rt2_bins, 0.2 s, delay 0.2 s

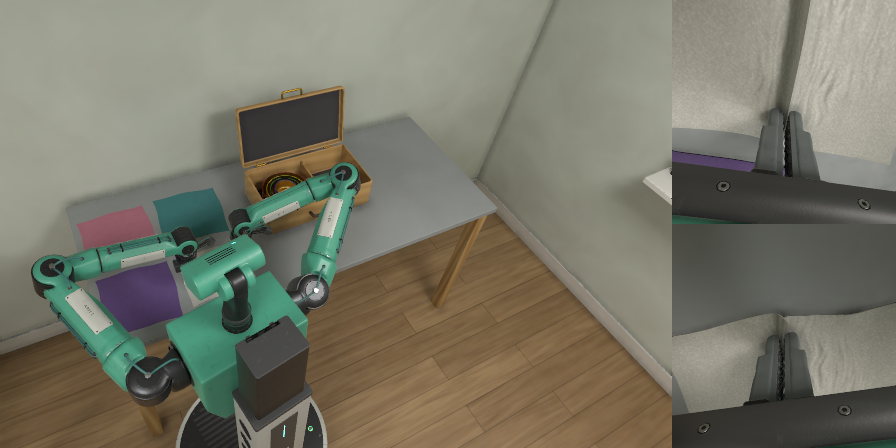R 407 -215 814, 0 1 -100, -99 14 0, 3. L 436 -27 814, 0 0 -100, -99 13 -1, 3. Base. Camera -577 311 2293, 48 -46 -75, -60 -79 11

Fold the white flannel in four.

0 126 128 141 128 128 128 242 126 129 143 128 128 128 255 128 128 128
